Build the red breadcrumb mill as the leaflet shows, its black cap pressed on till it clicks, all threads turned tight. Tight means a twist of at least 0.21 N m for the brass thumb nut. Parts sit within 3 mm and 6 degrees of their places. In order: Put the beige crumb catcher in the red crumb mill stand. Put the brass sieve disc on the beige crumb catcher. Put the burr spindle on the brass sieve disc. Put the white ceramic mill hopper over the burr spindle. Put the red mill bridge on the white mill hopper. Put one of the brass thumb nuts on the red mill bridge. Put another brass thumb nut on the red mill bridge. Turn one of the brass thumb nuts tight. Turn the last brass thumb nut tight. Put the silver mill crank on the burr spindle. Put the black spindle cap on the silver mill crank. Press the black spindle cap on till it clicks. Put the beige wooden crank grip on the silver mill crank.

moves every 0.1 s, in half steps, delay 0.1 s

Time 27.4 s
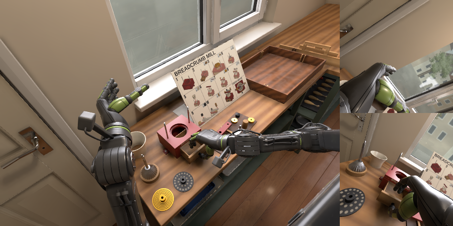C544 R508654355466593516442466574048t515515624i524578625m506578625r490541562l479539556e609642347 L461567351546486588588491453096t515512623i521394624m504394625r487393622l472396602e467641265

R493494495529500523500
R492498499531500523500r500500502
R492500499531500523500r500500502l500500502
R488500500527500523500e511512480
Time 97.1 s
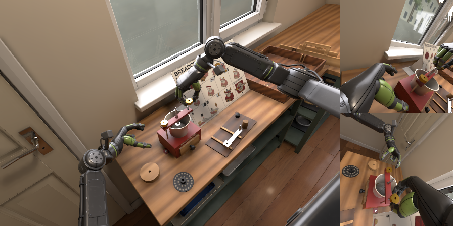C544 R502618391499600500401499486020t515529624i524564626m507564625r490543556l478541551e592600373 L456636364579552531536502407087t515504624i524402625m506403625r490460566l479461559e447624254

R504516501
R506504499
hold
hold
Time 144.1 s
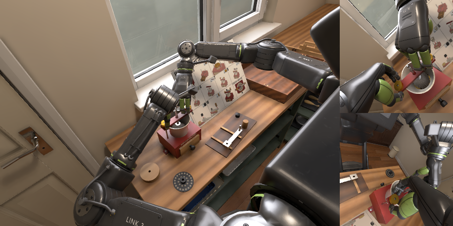C544 R501626390499600499478499402030t515524624i524569625m506570625r490541565l479539559e575586400 L477627371501600501554501416031t515476624i524431625m507430625r490460566l479461559e448601289

R502498498502502498500t501511497i499497499m500497498r500500497l500500498 L500498498500502500500t500501500i500505500m500505500r500500499l501500500
R502498498502512500500t501514497i499495499m500494498l501500497 L500498498500510500500i500504500m500504500r500499500l500500501
R503498496500536500500r500500497 L500498498498536502500i500504500m500504500r500500501
R501498496500564500500t501512497i500495499m500496499r500500497l501501497e562502520 L502498498498562502500t500499500i500501500m499500500
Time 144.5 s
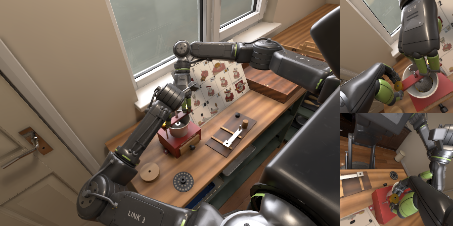C544 R501626391499600500483500402023t515528624i523566625m506566624r490540563l479539558e574585400 L477626371500600502558501419025t515475624i524436625m507435625r490460566l479461559e448601291

R501498496500580500500t502513497m500495499 L501498496500570500500t500493499i500503499m500502499r500500499l501500499
R501498496500584500500r500500497l500500498 L501498496500566498500t501488497i499505498m500504498r500500497l501500497
R501498496500584502500i499495499r500501497l500500498 L501498496500562498500t501486497i499507498m500506498
R501498496500580502500l500500498e557482509 L502498498502558500500t501488497i499508498r500500497l501500497
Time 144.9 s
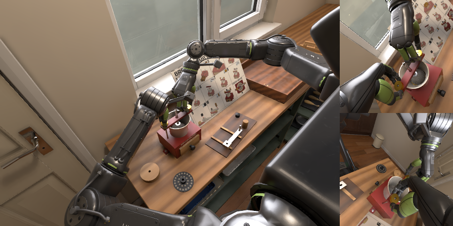C544 R501626391500600500434500425021t514529624i524565624m507565624r490540560l479540555e589585404 L477627371500600501514501401022t515473624i524435625m506436625r490460565l479461559e445600282

R501498496500572500500t503514496i499496499r500501498l500501498 L502498498502554500500t501490498r500500497
R500498498500562500500 L501498496500550500500t500493498i499506498m500503499r500500497l501500498
R500498498500556502500r500501498l500501499 L501498496500550500500r500500497l500500498
R500498498500552500500 L501498496500552500500t501492498i499507498m500504499r500500497l500500498
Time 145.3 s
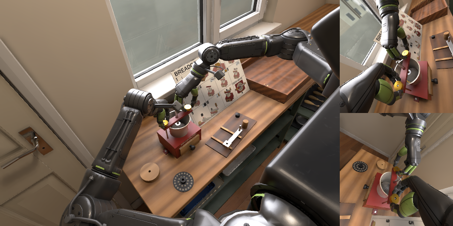C544 R501626390499600500405499470021t514529624i523565625m507565624r490541558l478540552e599581406 L477627371500600501473501404021t515472624i524436625m506437625r490460561l479461556e444600280

R498498498500550500500e498480500 L501498496500554500500t501490497m500505498l500500498
R498498498500552500500r499501499l500501499 L501496496500558502500t501492498m500504498r500499497l500499498
R500498498500554500500 L501498496500566502500t501490498m500505498
R500498498500554500500 L501498496500574500500t501492498m500504498l500499499
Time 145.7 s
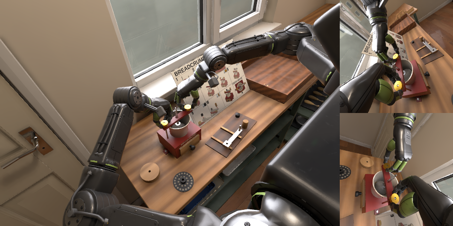C544 R501626390499600500400499508021t515529624i523565625m507565624r490542556l478541551e600577406 L477627371500600501437501423021t515472624i524435625m506437625r490460558l479460553e445599283

R498498498500560500500e474490498 L501496496498582500500t501490498m500505498r499499499l500499499
R498496498500568500500 L501496496500586502500t501489497i499508498
R500496498500576498500 L499496496500588502500t501490498r500499499l500499499
R498496500500578498500 L499496496500584502500t502493498i499506498m500504499r500498499
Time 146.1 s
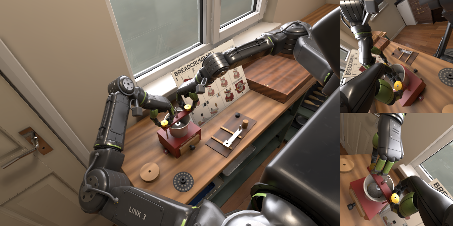C544 R502626390498600500414499551021t515529624i523565625m507565624r489543556l478542551e595575405 L477627371500600501404500472021t515472624i524436625m506437624r490459557l478459551e450598296

R498496500502552500500e453490490 L499496496500554500500
R500496500502520500500 L499496496
Rt504514496m499495498r500501500 Lt500491498
Lt501490498i499507498
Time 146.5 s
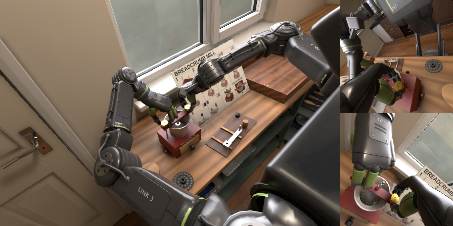C544 R501626390498600500438499579021t515529624i523565625m507565624r489543556l478542551e587573404 L478627371501600501401501512021t516473624i524436625m506437625r490457556l478458551e456595306

L501498496500500500500t501488497i499508498m500505498
hold
hold
hold
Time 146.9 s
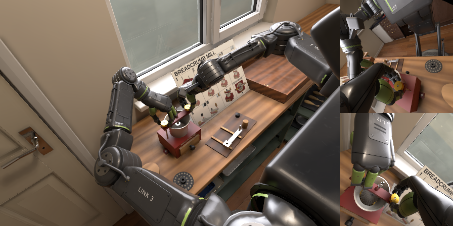C544 R501626390498600500438499579021t516528624i523565625m506565624r490543556l478542551e587573404 L478627371501600501401501512021t515472624i524436625m506437625r490457556l478458551e456595306

R500496500500498500500t502512497m500496499 L499496496500496502500t501490497i499507498
R500496500500490498500t501505499i500498500m500498500 L499496496502488502500t500496499i500503499m500502499
R500498500500454498500t500499500i500501500m500501500 L499496496502452502500t500501500i500499500m500499500
R500498498498418498500t500497500i500503500m500503500 L497496495500416502500t500503500i500497500m500497500
R500498498498408500500t499497500i500504500m500504500e560502508 L499498496500408500500t501505500i500495500m500496500
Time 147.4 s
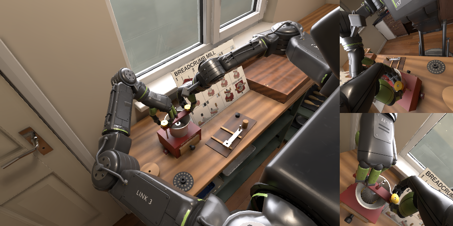C544 R501626390499600500427499568023t516527624i523565625m506565624r490543556l478542551e590574404 L478627371500600501400500497022t514473624i524435625m506436625r490457556l478458551e453596302

R500498500500412502500 L500500498502410498500
R502498500500418502500i500501500 L500498498502416498500t500501500i500498500
R502500500500420500500t500499500m500501500r500498503l501498504 L500498498502420498500t500499500e478502446
R500496500500424500500i500501500m500502500r500499503l500499503 L502498498502424500500
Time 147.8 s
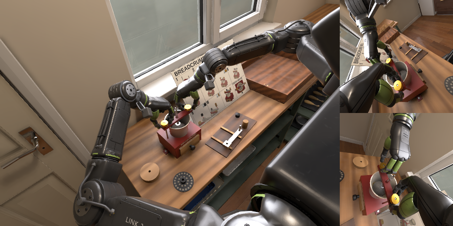C544 R501626390500600500400500509029t516524624i523569625m506569625r490543556l478542551e600575406 L477626371500600500423500436031t515477624i524431625m507432625r490457556l478458551e447601287

R500496498500420500500r500498506l501498506e478546498 L502498498500420500500i500499500m500498500r500502504l500502504
R500498498500414502500t499499500r500499504l500500503 L502498498500414498500t500501500m500497500r500501503l500501503
R502502498500408500500i500501500l500500503 L502500498502408498500r500502507l501502506
R502500498500400500500r500500502l500500502 L502500498500400500500i500499500r500500504l501500503
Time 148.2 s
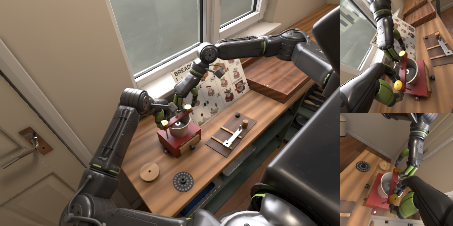C544 R501626390499600500413499451031t515524624i523570625m506570625r490541562l478539556e596583405 L477626371500600501474501403031t515476624i524430625m507430625r490458559l478460554e444599280

R501496496500396500500m501500500r500500502 L502496500500398500500r500500504l500500503
R500496498500396500500r500500502 L500496500502398500500r500500502l500500502
R500496498500422500500t500510500i500490500m500490500r500499503l501500502e421488473 L500496498502420500500t500489500i500510500m500510500r500501503l500501503
R502496498502464500500t500504499i500499500m500499500r500499502l501500501 L502496498t500497500i499502500m500501500l501501502
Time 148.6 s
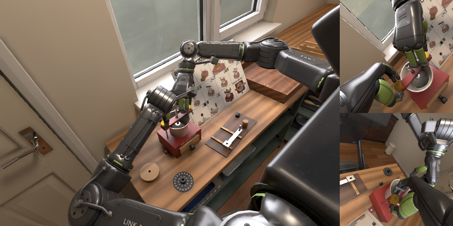C544 R501626390499600500471499404032t515523624i523570625m507570625r490541564l478539558e577586401 L477627371500600501547501412033t515477624i524429625m507429625r490459564l478460558e447600288

R504498499502494500500t500499500i500498500m500498500 Lt500498500i500504500m500503500
R503498496502504500500t500502500i500499500m500500501 L502496498498504500500i500502500
R500498498500522500500t501508499i500495500m500496500r500500499l500500499 L500498498498522500500t501494499i500505499m500505499r500500499l500500499
R500498500500552500500t501514497i499493499m500494498r500500497l500500497 L500500498500550500500t501489497i499507498m500507498r500500497l500500497
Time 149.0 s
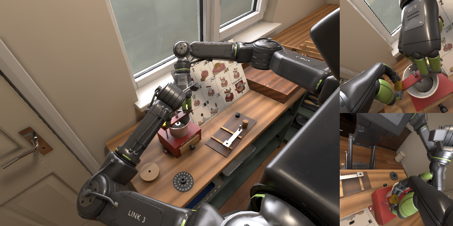C544 R501626390499600500485500401027t515525624i524567625m506567625r490540566l479539559e574585400 L477626371500600501560501420025t515474624i524434626m507434625r490460566l479461560e448601291

R502500498500574500500t501516496i499494498m500494497l501500497e567498523 L502500498500568500500t501488497i499507498l501500497
R502500498502584500500t502514496i499494498r500500497 L502498498500570500500t500487497i499507498r500500497
R502498498500584500500t503515496i499493498m499494498r500500497l501501498 L502498498500564500500t499487497m499505498r500500497l501499497
R502498498500580500500l500500498 L502498498502558500500t498492498i499505499m500503499
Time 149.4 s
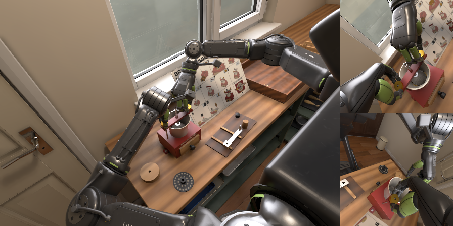C544 R501626390499600501439500420021t513528624i524564625m507565625r490540563l479539556e587584404 L477626371500600501519501402021t516472624i524436625m507436625r490460563l479461557e445601283

R500498498500574500500t503510498i499496499m500495499r500500497l500500498 L500498498502554500500m500504499r500500497l500500498
R500498498500566502500r500501497l500500498e536474504 L500498498500552500500r500499497l500500498e497492493
R502498498500560502500t504510498m500496499l500501498 L500498498500552500500l500500498
R502498498500554500500i499495499r500501498l500501498 L498498498500552500500
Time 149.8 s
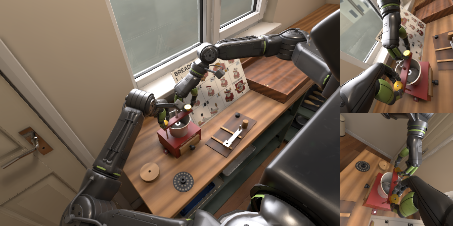C544 R501626390499600501407499464021t513528624i524564625m506565625r490540559l479540554e598580406 L477626371500600501478501402021t517472624i524436625m506435625r490460559l479461554e444600280

R500498498498552500500 L498498498500552502500t496490497m500505498r499499498l500499499
R500498498498552500500m500495498r500501498l500501498 L498498498500554502500t496488497i499506498m500506498l500499499
R500498498500552500500t505511497i499494498m500494498 L500498498500562502500
R500498500500554500500t505512497i498493498r500501499 L500498498500572500500t495488497r500499499l500499499
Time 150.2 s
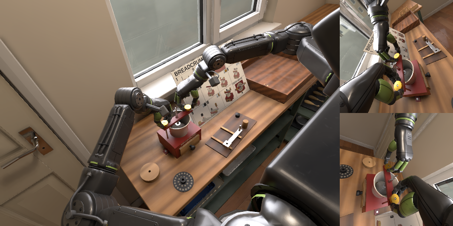C544 R501626390499600500400499503021t513529624i524564625m506565625r490541557l478541552e600576406 L477626371500600501442501418020t518471624i524436625m506436625r490458557l478460552e444600282

R500498498500558500500t505511497i498494498m500495498r500502499 L500498498500580500500
R501498496500562500500t506513497i498493498e470488497 L498498498500586502500t494488497r500499499
R501498496500572500500t508514496m500495498 L500498498500588502500
R501496496500582500500 L500496500500590502500t492489496
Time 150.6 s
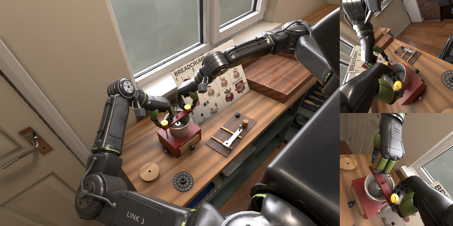C544 R501626391499600500410499544020t512529624i523564625m506563625r490543556l478542551e597574405 L477627371500600501407501463020t519471624i524436625m506436625r490457556l478459551e449598293

R499496496500568500500i499492498e441488488 L500496498500572502500
R499496496500534500500 L500496498500536502500t489489496
Rt511514496i499493498
Lt497489497i499508498m500504498
